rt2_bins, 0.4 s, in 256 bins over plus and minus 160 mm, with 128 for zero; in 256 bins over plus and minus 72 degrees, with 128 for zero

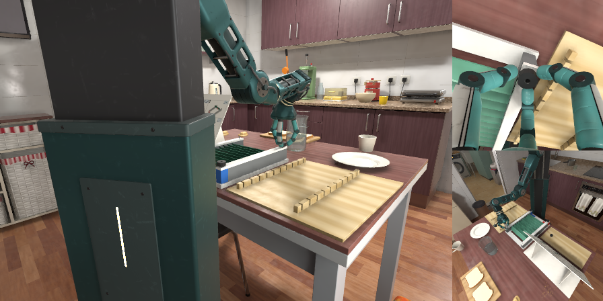R 549 -199 85, -1 -1 -100, -67 -74 1, 30, tips 0 -24 153, 20 12 152, -19 11 152. Base. Camera -450 -238 322, 93 25 -26, 26 -97 -2

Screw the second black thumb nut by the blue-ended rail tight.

0 128 129 129 128 128 151 238 128 134 127 125 127 128 132 126 129 128 128 128
